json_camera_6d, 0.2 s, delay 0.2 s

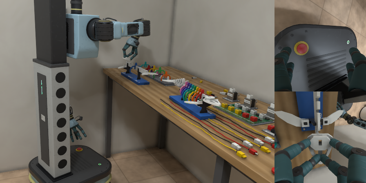R -70 -246 1887, -38 90 22, -85 -24 -47, 35, tips 18 -26 131, 19 26 131, -19 5 130, -19 -5 130. L -398 316 1833, 44 90 2, 58 -26 -77, 112, tips 19 66 131, 19 -66 131, -19 -66 131, -19 66 131. Base. Camera 1173, 5 -96 -27
{"right": {"position": [-0.070, -0.246, 1.887], "rotation": [0.371, 0.366, -0.854, -0.849, -0.239, -0.471], "gripper": 0.035, "thumb": [0.018, -0.026, 0.131], "index": [0.019, 0.026, 0.131], "middle": [-0.019, 0.005, 0.130], "ring": [-0.019, -0.005, 0.130]}, "left": {"position": [-0.398, 0.316, 1.833], "rotation": [0.687, -0.347, 0.639, 0.582, -0.264, -0.769], "gripper": 0.112, "thumb": [0.019, 0.066, 0.131], "index": [0.019, -0.066, 0.131], "middle": [-0.019, -0.066, 0.131], "ring": [-0.019, 0.066, 0.131]}, "base": [0.000, 0.000, 0.000]}

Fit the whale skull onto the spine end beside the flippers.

{"right": {"position": [-0.071, -0.241, 1.888], "rotation": [0.372, 0.365, -0.854, -0.848, -0.240, -0.472], "gripper": 0.020, "thumb": [0.018, -0.011, 0.127], "index": [0.019, 0.003, 0.123], "middle": [-0.019, -0.012, 0.120], "ring": [-0.019, 0.013, 0.120]}, "left": {"position": [-0.398, 0.316, 1.833], "rotation": [0.687, -0.347, 0.638, 0.582, -0.263, -0.769], "gripper": 0.112, "thumb": [0.019, 0.066, 0.131], "index": [0.019, -0.066, 0.131], "middle": [-0.019, -0.066, 0.131], "ring": [-0.019, 0.066, 0.131]}, "base": [0.000, 0.000, 0.000]}
